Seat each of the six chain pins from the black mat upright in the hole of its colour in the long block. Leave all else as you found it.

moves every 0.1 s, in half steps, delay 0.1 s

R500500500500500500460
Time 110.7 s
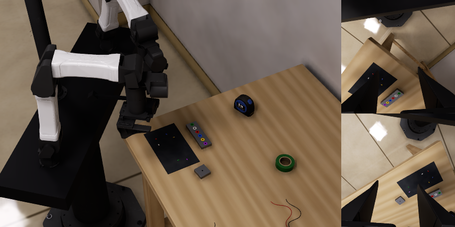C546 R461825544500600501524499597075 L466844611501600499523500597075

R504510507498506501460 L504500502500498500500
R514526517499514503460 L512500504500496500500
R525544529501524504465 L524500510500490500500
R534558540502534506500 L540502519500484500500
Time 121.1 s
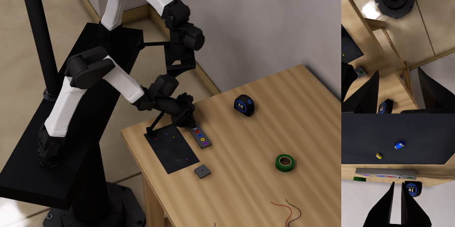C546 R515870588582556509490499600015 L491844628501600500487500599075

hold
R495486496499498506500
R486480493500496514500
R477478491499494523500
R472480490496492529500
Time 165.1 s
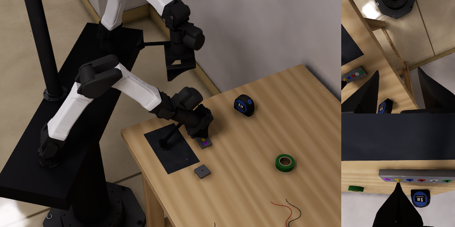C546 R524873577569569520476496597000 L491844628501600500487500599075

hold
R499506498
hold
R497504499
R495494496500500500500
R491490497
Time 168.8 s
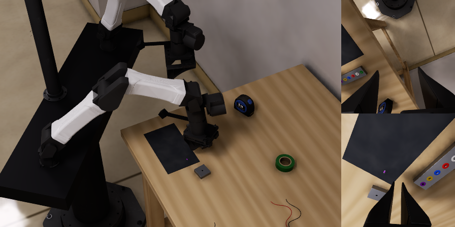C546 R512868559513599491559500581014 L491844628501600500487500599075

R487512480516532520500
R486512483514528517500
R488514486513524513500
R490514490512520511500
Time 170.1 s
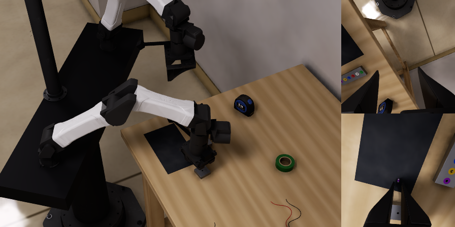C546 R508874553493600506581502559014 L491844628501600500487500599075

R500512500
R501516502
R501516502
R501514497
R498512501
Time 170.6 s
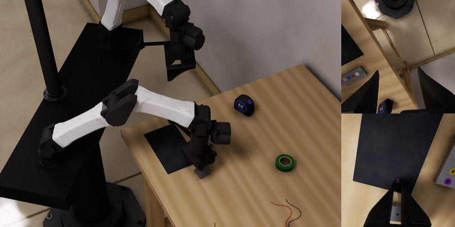C546 R508875553493600506581502559014 L491844628501600500487500599075

R498510501
R499510498
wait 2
R498510501501502502494
hold
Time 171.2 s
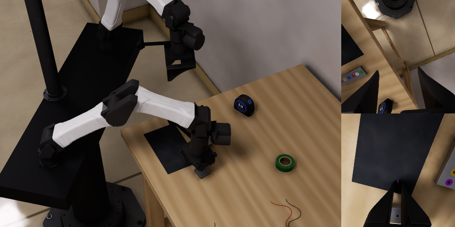C546 R508876553493600506581502559014 L491844628501600500487500599075

hold
hold
R500510500501502502494
hold
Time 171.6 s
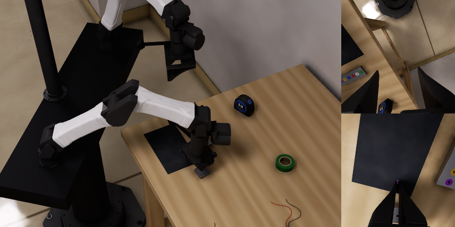C546 R508876553493600506581503558003 L491844628501600500487500599075

hold
R501510502503500501500
hold
hold
R502488499502502499500
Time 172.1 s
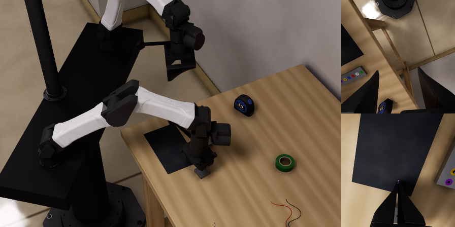C546 R508876553493600506581502558003 L491844628501600500487500599075

R506470498501500497500
R509468506494492492500
R514474510485486486500
R517478515479480480500
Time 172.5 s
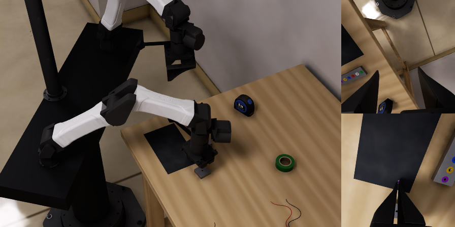C546 R509872554496600502579502562003 L491844628501600500487500599075

R520478518480476477500 L501498502
R519478521479474476500
R518480519479474476500
R517484518479474476500
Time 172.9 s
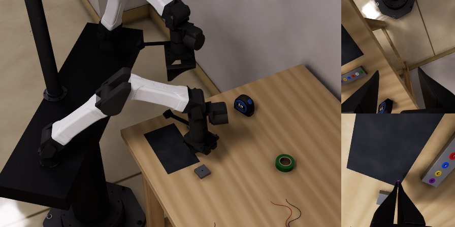C546 R512869557511599490569500572003 L491844628501600500487500599075

R516486516480474475500
R517486518481474472500
R517486518483474471500
R518488519484474470500
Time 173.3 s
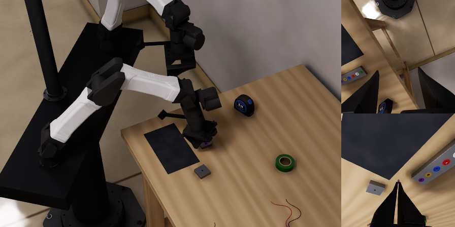C546 R516868562533592481553499585003 L491844628501600500487500599075

R517488518485476471500
R517490518487476470500
R518490517487474470500
R516492516489474469500
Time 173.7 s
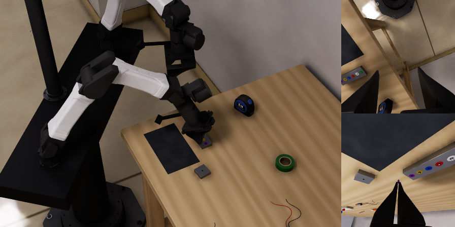C546 R519867565552583480540497592003 L491844628501600500487500599075

R517492518490474468500
R515494519491474470500
R518494519493474468500
R514496517495476472500
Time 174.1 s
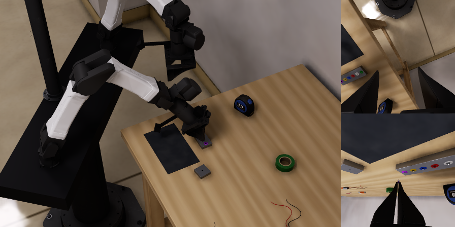C546 R522867568570570486522497598003 L491844628501600500487500599075

R510502515496478476500
R508510512496484483500
R504514509497488488500
R503518508499492491500
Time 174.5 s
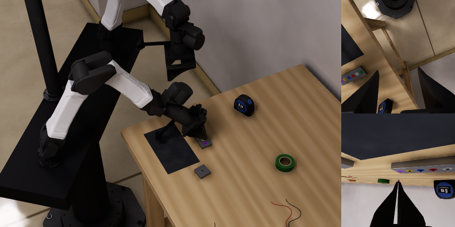C546 R524868571581559494509497600003 L491844628501600500487500599075

R501522504
R497520502500496500500
R495516503
R496512505
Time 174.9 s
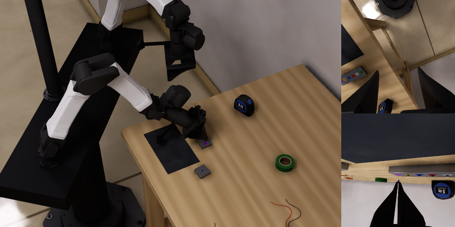C546 R524870571583556496506497600003 L491844628501600500487500599075

hold
hold
hold
R499510498498500501500
R498512494497502502500
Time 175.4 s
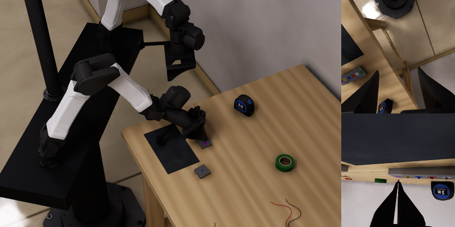C546 R524871571583556496506497600003 L491844628501600500487500599075

R498514494
R499512498497500499500
R502514499
R501516494
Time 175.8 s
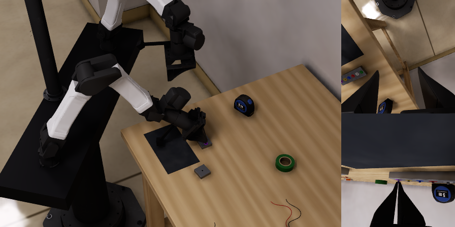C546 R525872570583556495507498600003 L491844628501600500487500599075

hold
R496512498
R496512498498502504500
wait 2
R496506498499500503500
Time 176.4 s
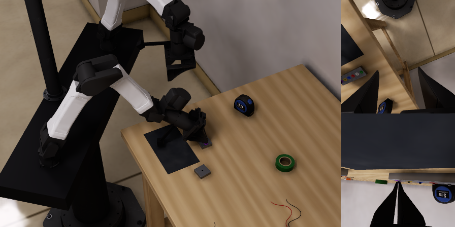C546 R525873571583555495507498600003 L491844628501600500487500599075

R494500502499498503512
R495498503
hold
R497498499
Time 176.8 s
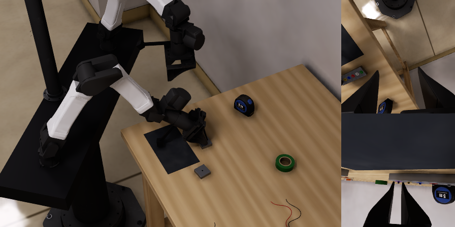C546 R524873571583556495507498600015 L491844628501600500487500599075

R498496501
R499484498500500500500
R499476498501500497500
R501478502
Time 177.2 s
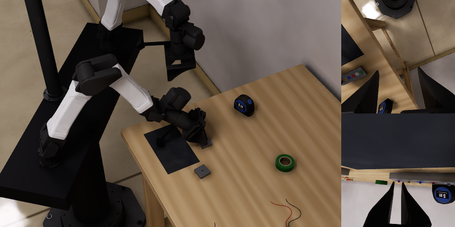C546 R524872570583556494508499600015 L491844628501600500487500599075

R499488503
hold
hold
R495468489501502502540
R489438481502502503540
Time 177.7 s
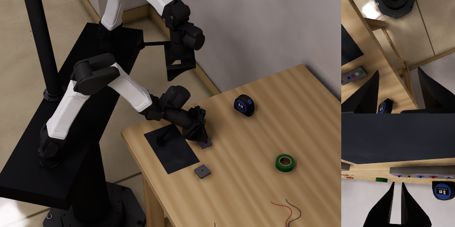C546 R524870570583555495507498600015 L491844628501600500487500599075

R478412471503502508540
R468400464503504512533
R455400455503504515500
R450408452502504518500
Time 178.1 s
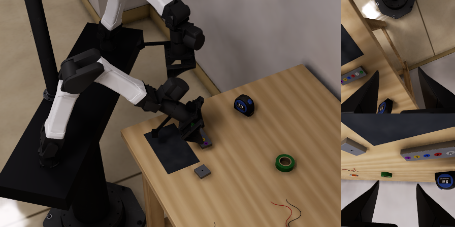C546 R520856565580560494509498600075 L491844628501600500487500599075

R451428453502502518500
R459446458503502515500
R469464468502502511500
R481476479502502506500
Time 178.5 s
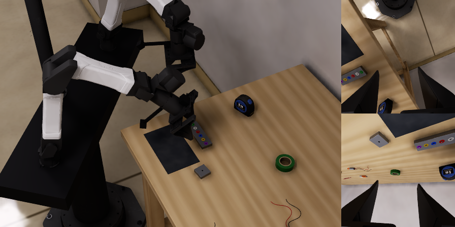C546 R510841555571570493512498599075 L491844628501600500487500599075

R490484490
R498488497500500500500
hold
hold
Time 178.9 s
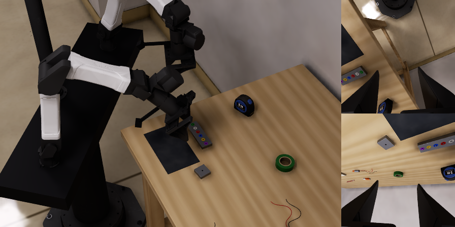C546 R508840553570571492513498599075 L491844628501600500487500599075

hold
hold
hold
hold
